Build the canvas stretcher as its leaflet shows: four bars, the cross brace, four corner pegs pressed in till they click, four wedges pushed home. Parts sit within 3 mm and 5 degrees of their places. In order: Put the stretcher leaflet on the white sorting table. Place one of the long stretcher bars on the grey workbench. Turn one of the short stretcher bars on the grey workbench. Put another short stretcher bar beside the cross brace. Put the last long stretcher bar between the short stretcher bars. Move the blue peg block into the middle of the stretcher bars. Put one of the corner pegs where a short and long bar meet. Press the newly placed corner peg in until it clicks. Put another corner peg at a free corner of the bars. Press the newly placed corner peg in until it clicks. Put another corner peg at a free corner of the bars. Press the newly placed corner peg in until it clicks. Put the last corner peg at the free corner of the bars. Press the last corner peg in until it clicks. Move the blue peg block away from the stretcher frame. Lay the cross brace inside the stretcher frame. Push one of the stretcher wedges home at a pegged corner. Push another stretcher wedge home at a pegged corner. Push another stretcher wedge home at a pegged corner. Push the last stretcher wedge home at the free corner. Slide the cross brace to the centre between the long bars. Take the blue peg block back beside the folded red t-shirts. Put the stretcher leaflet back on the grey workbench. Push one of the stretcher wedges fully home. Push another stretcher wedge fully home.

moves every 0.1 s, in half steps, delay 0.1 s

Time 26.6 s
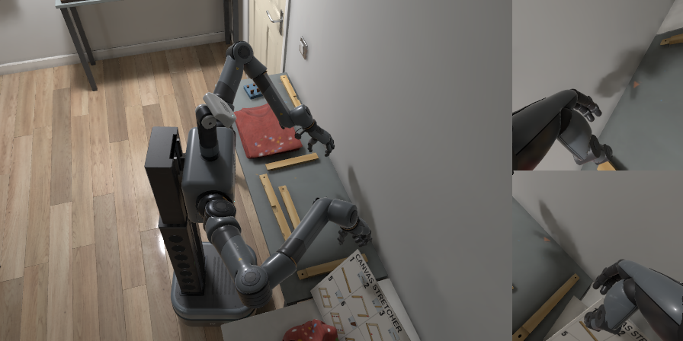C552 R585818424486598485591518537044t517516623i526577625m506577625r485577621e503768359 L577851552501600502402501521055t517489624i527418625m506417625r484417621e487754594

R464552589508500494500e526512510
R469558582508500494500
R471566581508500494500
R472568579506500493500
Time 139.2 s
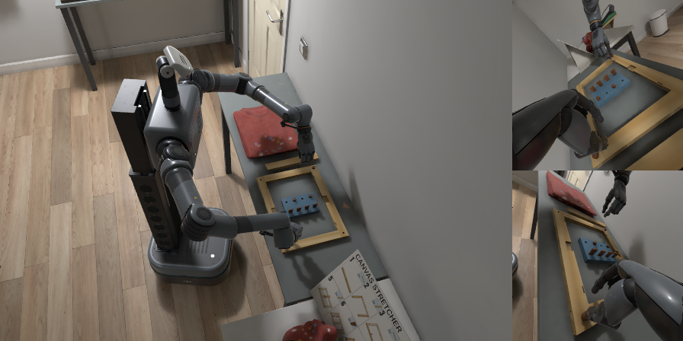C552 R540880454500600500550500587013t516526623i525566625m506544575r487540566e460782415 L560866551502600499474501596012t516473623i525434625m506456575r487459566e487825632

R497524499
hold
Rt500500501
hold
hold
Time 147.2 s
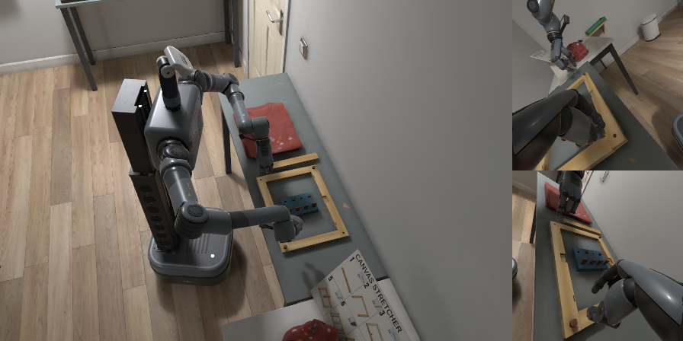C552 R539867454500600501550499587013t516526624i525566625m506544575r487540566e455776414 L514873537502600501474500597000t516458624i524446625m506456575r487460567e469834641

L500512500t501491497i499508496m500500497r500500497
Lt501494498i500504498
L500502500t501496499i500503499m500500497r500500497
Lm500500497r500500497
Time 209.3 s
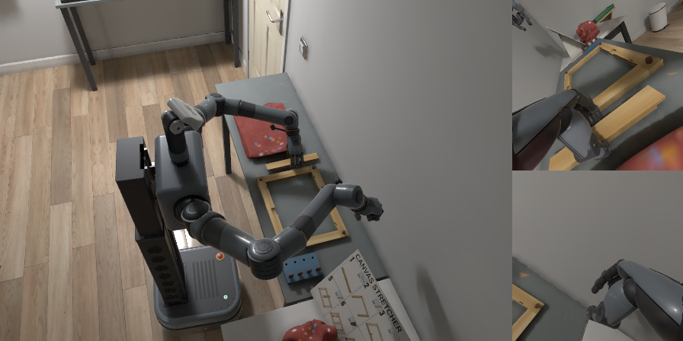C552 R603816444500600499597500525012t517527623i525567625m506544575r487540566e511761376 L549886565501600501470500595043t517483624i526424625m506423624r485423621e458821591

hold
L500500500
hold
Lt500499500i500501500m500501500r500502500
Lt500493500i499506500m500506500r501507500
Lt500488500i499512500m500512500r501512500
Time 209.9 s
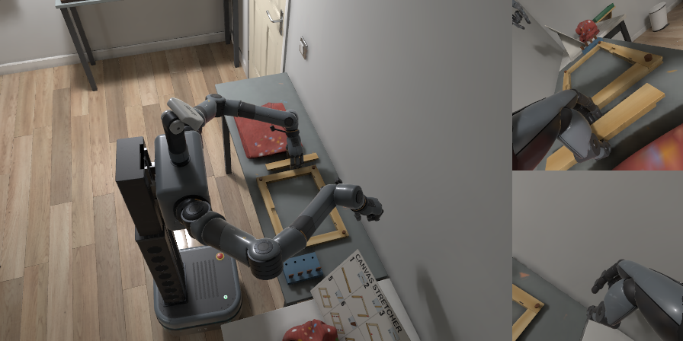C552 R603816443500600499597500525012t517527623i525567625m506544575r487540566e511761376 L549887566501600501470500595042t517483624i526424625m506424624r485423621e458822590

Lt500489500i499511500m500511500r501511500
Lt501491498i500503499m500500499r500503499
Lt503473491i499509496m500502497r500499499
Lt505459483i499517493m500507496
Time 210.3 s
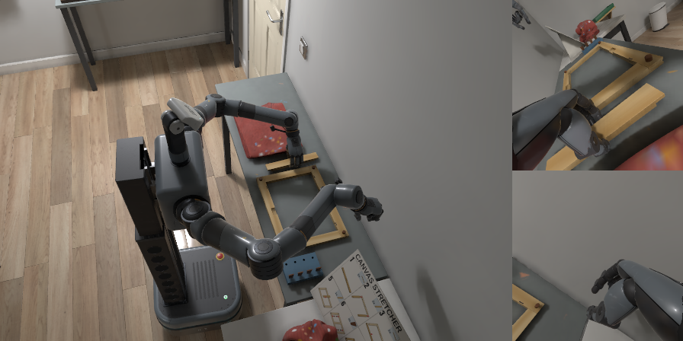C552 R603816443500600499597500525012t517527623i525567625m506544575r487540566e511761376 L549887565501600501470500595032t517480624i526431625m506431625r486432622e458822590

Lt504462484i498521493m500510496r501507498
Lt504462484i498526492m500515496
Lt504463484
hold
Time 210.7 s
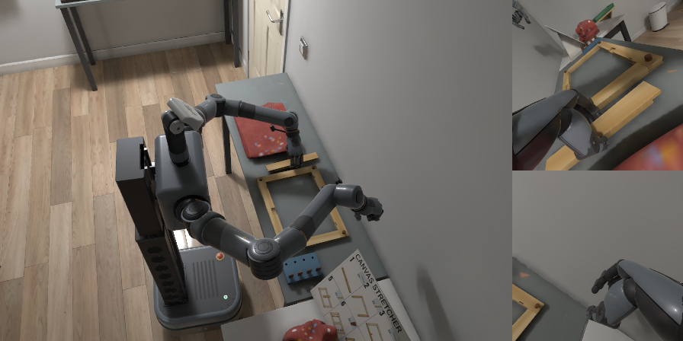C552 R603816443500600499597500525012t517527623i525567625m506544575r487540566e511761376 L549887566501600501470500595029t517474623i526428624m506429624r485429621e458822590

Lt504461483m500513495
L500480496
L501454488
L503432477
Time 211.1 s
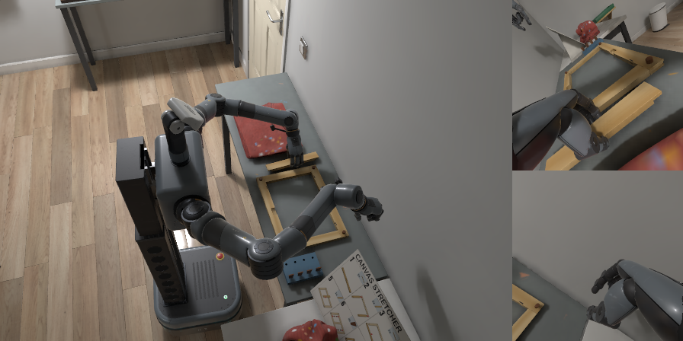C552 R603816444500600499597500525012t517527623i525567625m506544575r487540566e511761376 L549884565501600501470500595029t517475623i526429624m506430624r485430621e458821591

L505424463502500499500
L507446438505500502500
L509474410508500503500
L510494392511500504500
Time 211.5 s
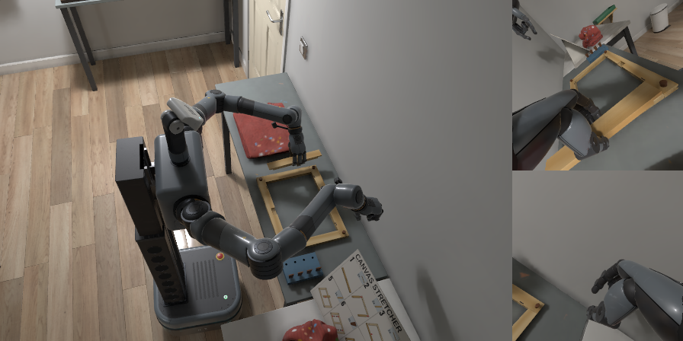C552 R602816444501600499597500525012t517527623i525567625m506544575r487540566e511761376 L551871554500600504470497595029t517475623i526429624m506430624r485430621e459817592

L510498388511500504500
L509500390510502502500e548510471
L509498390510502502500
L509498390510500502500
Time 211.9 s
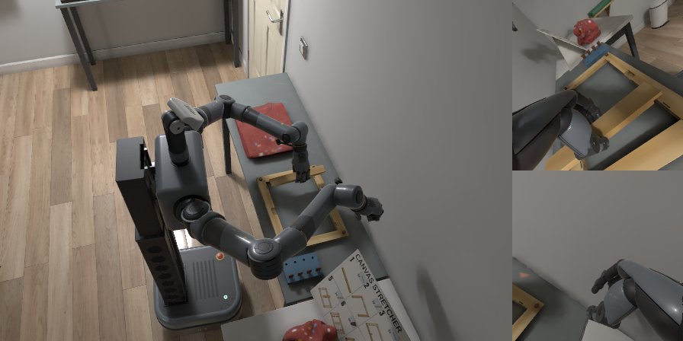C552 R603816443500600499597500525012t517527623i525567625m506544575r487540566e511761376 L553871529498599512471488595029t517475623i526429624m506430624r485430621e468820587

L508500388510500502500
L510510401510502502500
L508522417509502500500
L504532450
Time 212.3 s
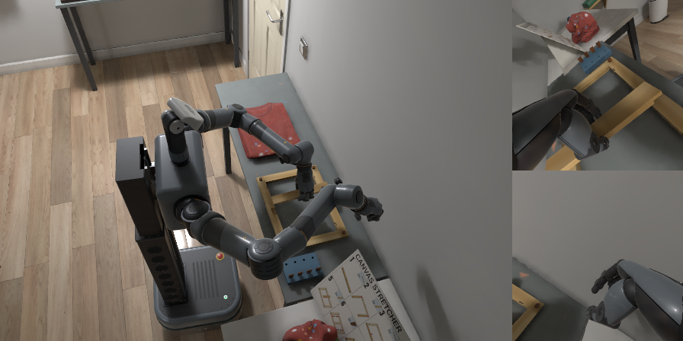C552 R603816443500600499597500525012t517527623i525567625m506544575r487540566e511761376 L555873507495598520472480594029t517475623i526429624m506430624r485430621e481823576

L501540482
L497532499
L499514503
hold
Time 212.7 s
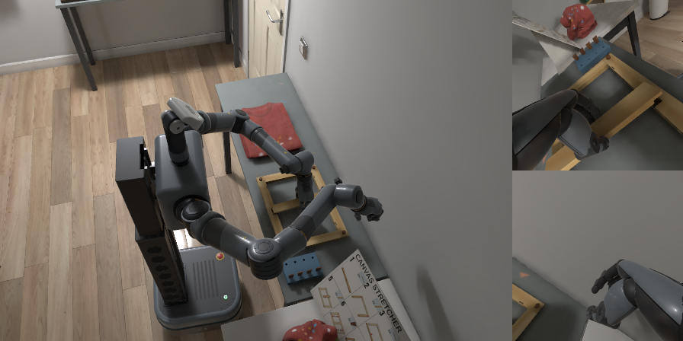C552 R603816444500600499597500525012t517527623i525567625m506544575r487540566e511761376 L555880502496598521472479594029t517475623i526429624m506430624r485430621e484826571

hold
hold
hold
L500506500499504503500
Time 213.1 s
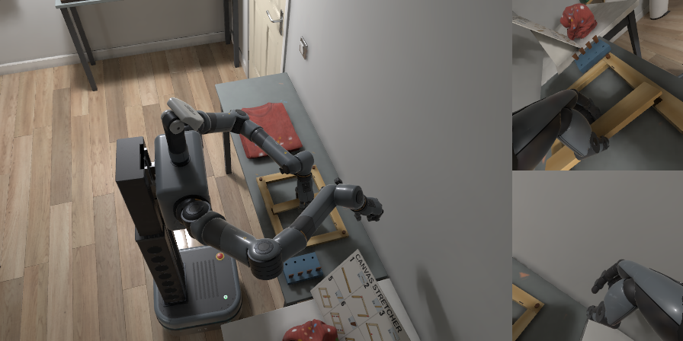C552 R603816443500600499597500525012t517527623i525567625m506544575r487540566e511761376 L555880502496598521472479594029t517475623i526429624m506430624r485430621e484826571

L500514500497508503500
L500514500
L500514500
L500514500
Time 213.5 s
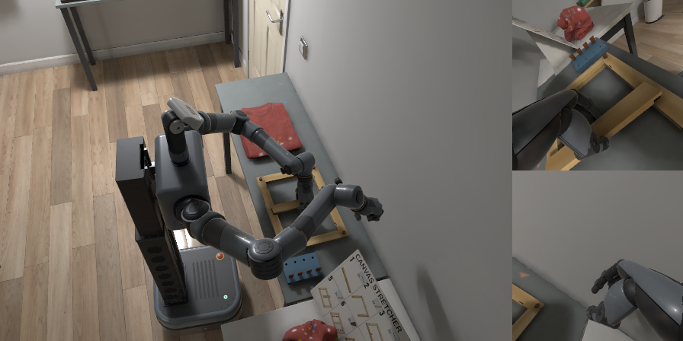C552 R603816443500600499597500525012t517527623i525567625m506544575r487540566e511761376 L556883502495598520476480595029t517475623i526429624m506430624r485430621e484827570

L500514500
L499510498
L500506496
L502502495
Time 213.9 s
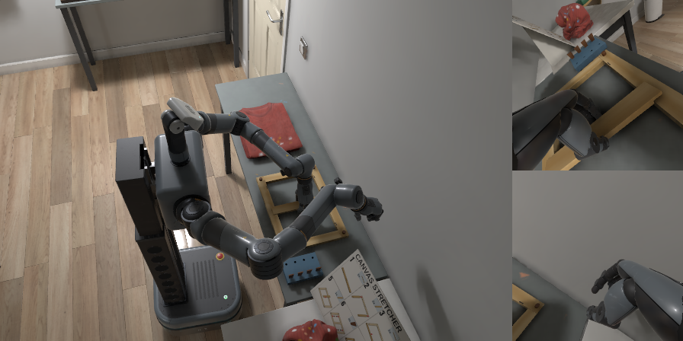C552 R603816443500600499597500525012t517527623i525567625m506544575r487540566e511761376 L556886502495598520476480595029t517475623i526429624m506430624r485430621e484828569

L502500495
L500500496497500499500
L501500497493500499500
L500502500488500497500
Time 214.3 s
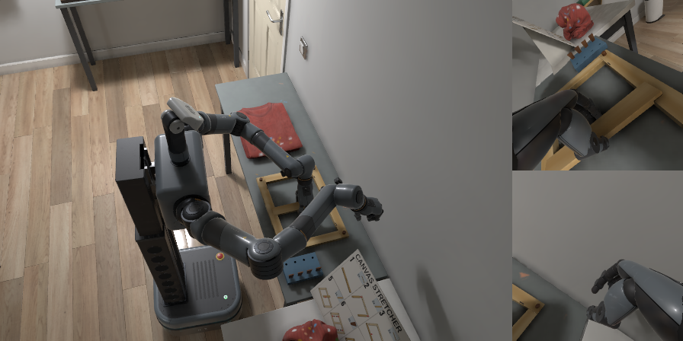C552 R603816443500600499597500525012t517527623i525567625m506544575r487540566e511761376 L556886501495598518476481595029t517476623i526430624m506430624r485430621e484828569

L498504501482500495500
L499504503481500493500
L499504503482500495500
L499504503487500495500
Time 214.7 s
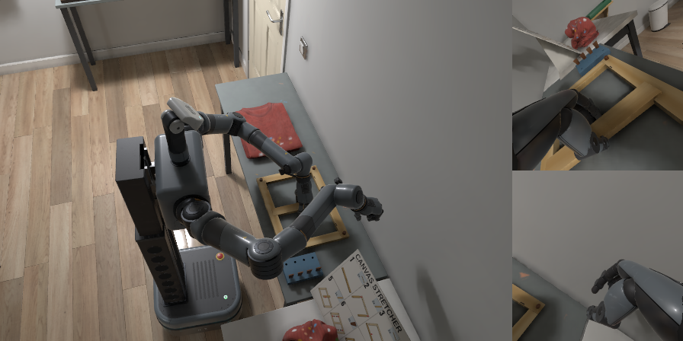C552 R603816444500600499597500525012t517527623i525567625m506544575r487540566e511761376 L556887501499600506475494597029t517476623i526430624m506430624r485430621e480831571

L499504503492500497500t503461483i498523492m500512496
L498504501496500500500
L500502500
hold
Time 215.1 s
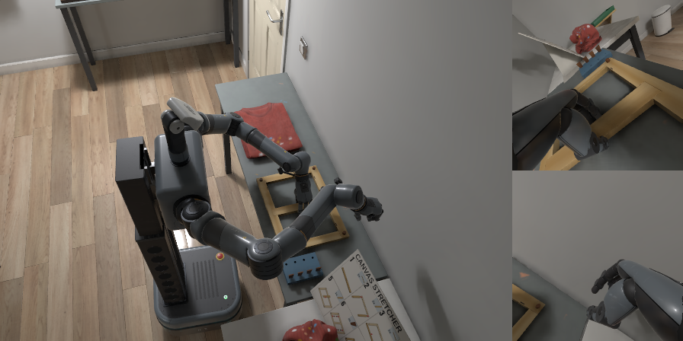C552 R603816443500600499597500525012t517527623i525567625m506544575r487540566e511761376 L556888501501600500475500597029t517476623i526430624m506430624r485430621e477832572

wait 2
Lt501479494i499512497m500506498r500503499
Lt500499500i500501500m500501500r500501500
Lt500501500i500499500m500499500r500499500
Lt500501500i500498500m500498500r500498500
Lt500501500i500498500m500498500r500497500
Lt500502500i500498500m500497500r500497500
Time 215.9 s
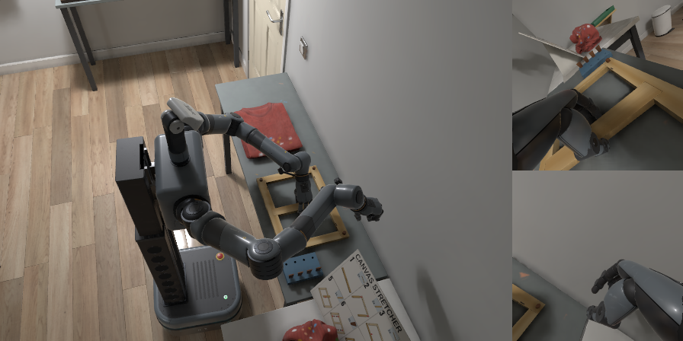C552 R603816443500600499597500525012t517527623i525567625m506544575r487540566e511761376 L556888501501600500475500597034t517479624i526428625m506428624r485429621e477832572

Lt500509499i501492500m500492500r499493500
L500500500t500508500m500493500
Lt500505500i500496500m500497500
Lt500501500i500501500
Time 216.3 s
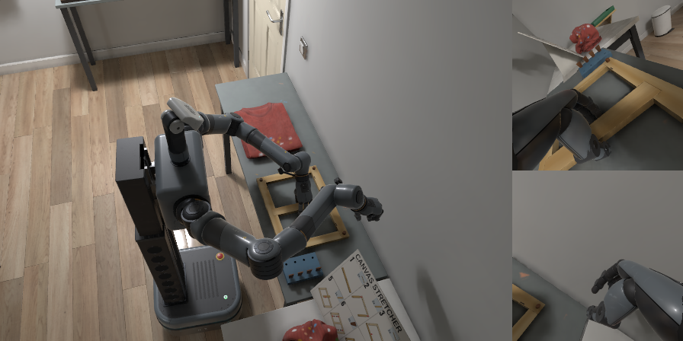C552 R603816443500600499597500525012t517527623i525567625m506544575r487540566e511761376 L556888501500600500475500597048t517485623i526421625m506421624r485422621e477832572

Lt500499500i500501500
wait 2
L500482500
L500462500
L500448500
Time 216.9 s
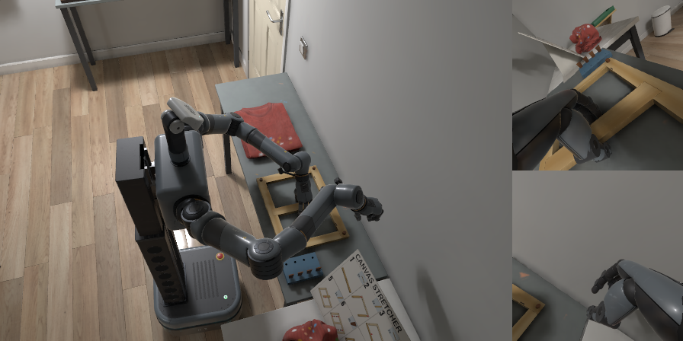C552 R603816443500600499597500525012t517527623i525567625m506544575r487540566e511761376 L556887501500600500475500597048t517486623i526421625m506421624r485421621e477832572

L498440501
L498448501
L500462500
L500480500
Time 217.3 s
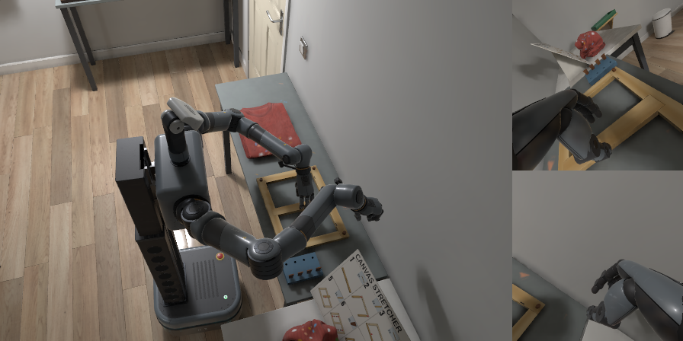C552 R603816443500600499597500525012t517527623i525567625m506544575r487540566e511761376 L556875501501600500475500597048t517486623i526421625m506421624r485421621e478828575

hold
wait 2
Lt500501500i500499500
Lt500506501i501492501m500509497r500505498
Lt500516501i502483501m500525481r502523488
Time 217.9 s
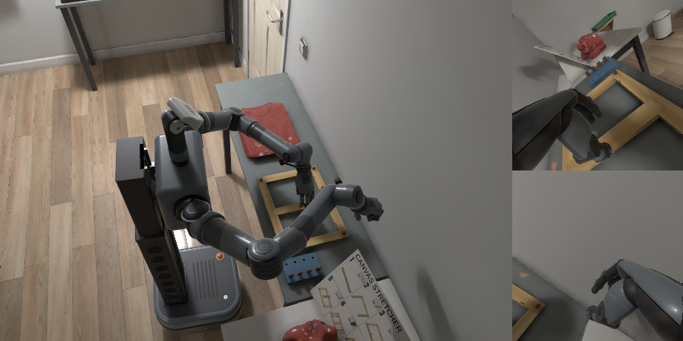C552 R603816443500600499597500525012t517527623i525567625m506544575r487540566e511761376 L556872501501600500475500597049t517486624i527420625m506422624r485421621e479827575

Lt500522499i502479500m500532463r502534469
Lt501520497i502483498m500522459r502530457
Lm500509472r500514461
Lm500501489
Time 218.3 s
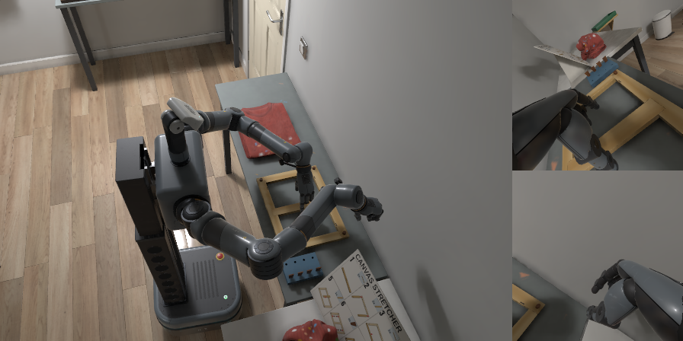C552 R603816443500600499597500525012t517527623i525567625m506544575r487540566e511761376 L556872501501600500475500597067t517510623i529396624m506455582r487459582e479827575

Lt500502500m500501496r500500492
Lr500500498
Lt500489502i500504501r500500499
Lt499483502i499509501
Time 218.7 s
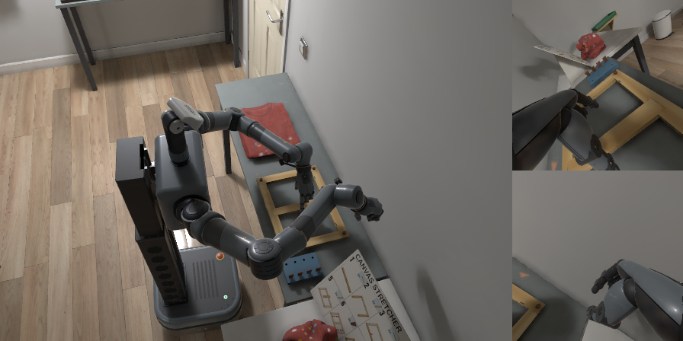C552 R603816443500600499597500525012t517527623i525567625m506544575r487540566e511761376 L556872501501600500475500597070t517513622i529395624m506456575r487460567e479827575

Lt500484501i499511501
Lt500489500i499512500
Lt500489500i499512500
Lt500486500i499511500
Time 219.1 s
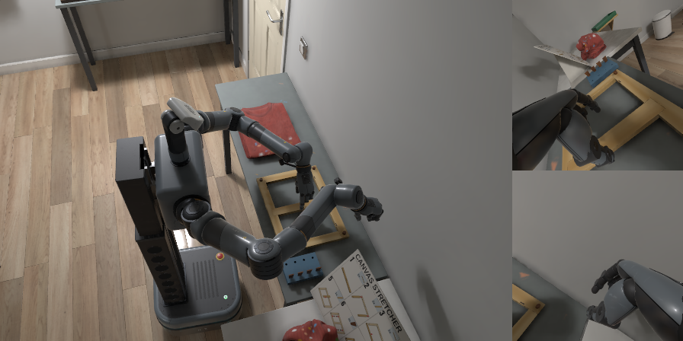C552 R603816443500600499597500525012t517527623i525567625m506544575r487540566e511761376 L556872501501600500475500597044t517494624i528410625m506457575r487460567e479827575

Lt500485500i499512500
Li499512500
Lt500493500i499512500
Lt500494500i499512500
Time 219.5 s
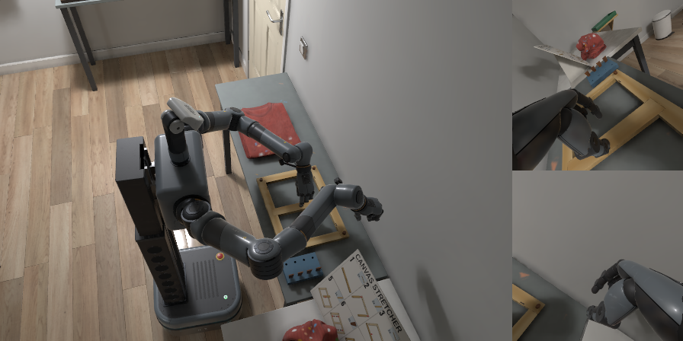C552 R603816443500600499597500525012t517527623i525567625m506544575r487540566e511761376 L556872501501600500475500597020t517478624i526425625m506457575r487460567e479827575

Lt500498500i500506500
Lt501488497i499513496m500500498r500500498
Lt500498500i500504500m500499500r500500499
Lt500499500i500500501r500500501
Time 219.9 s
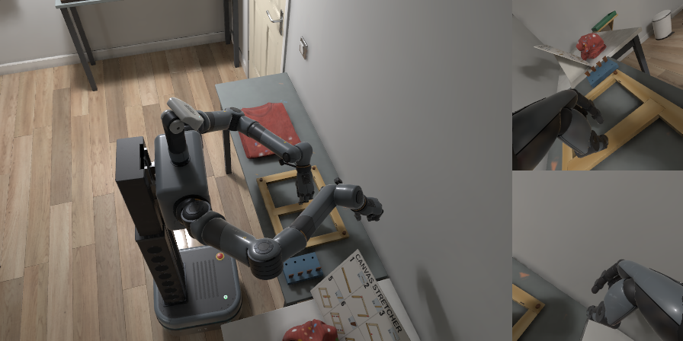C552 R603816443500600499597500525012t517527623i525567625m506544575r487540566e511761376 L556872501501600500475500597005t518469623i525439623m506457574r487460566e479827575

Lt501488496i499511496m500500499r500500499
Lt499500500i500499500m500501500r500500501
Lt500491498i499510497m500500499r500500499
Lt499507502i501493502
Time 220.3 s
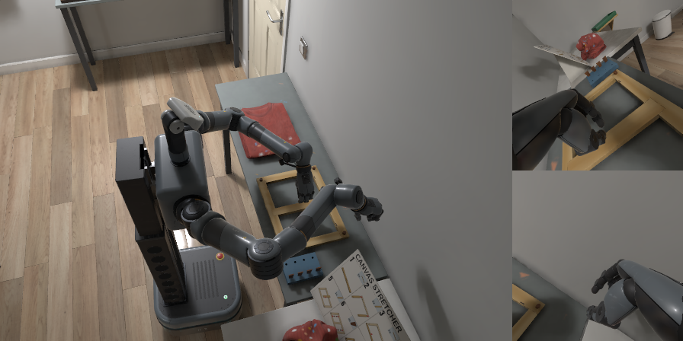C552 R603816443500600499597500525012t517527623i525567625m506544575r487540566e511761376 L556872501501600500475500597000t517465622i525442623m506456574r487460566e479827575

Lt500505502m500500501r500500501
Li501493502r500500501
hold
Rt500496500i500503499 L502498495
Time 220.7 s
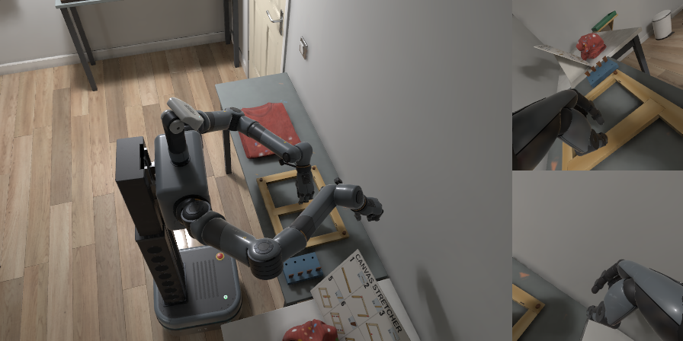C552 R603816443500600499597500525012t517527623i525567625m506544575r487540566e511761376 L556872501501600500475500597006t517470624i525438625m506456575r487460567e479827575

L504494476501496497500
Ri500503500 L508492450499492494500
L511494423500486491500
Rt500499500 L516498405500482491500
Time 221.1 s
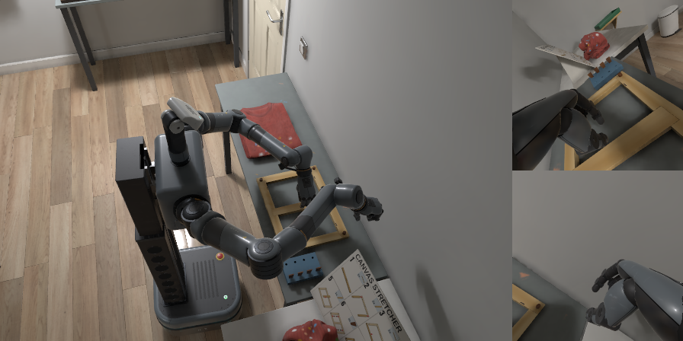C552 R603816444500600499597500525017t517523623i526570625m506544575r487540566e511761376 L557871494503600500471501596007t517470624i525437625m506456575r487460567e480828573

L518498400499482489500
L518500400501482488500
L517498398501482488500
L515498399499482487500
